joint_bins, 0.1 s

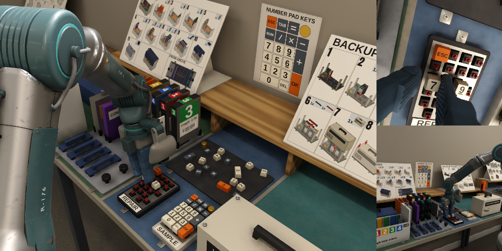R joints -39 26 107 -11 53 -139, 438 282 41, 2 -17 -98, 8 -98 17, 24. Torso joints 41. Base. Camera 72 -344 699, 52 64 -57, 78 -63 0

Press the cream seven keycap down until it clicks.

128 128 128 128 128 128 83 128 128 128 128
